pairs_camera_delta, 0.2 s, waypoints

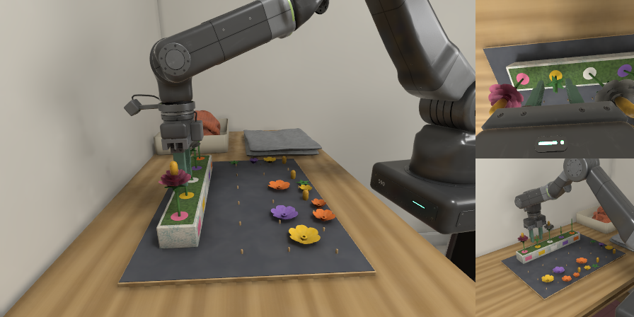R -112 35 536, 3 94 33, -3 -33 94, 43. Camera 309, -3 -95 -33

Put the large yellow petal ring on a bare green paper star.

position x=+0 y=-9 z=-3 rotation rx=-0.1 ry=-0.3 rz=+0.0
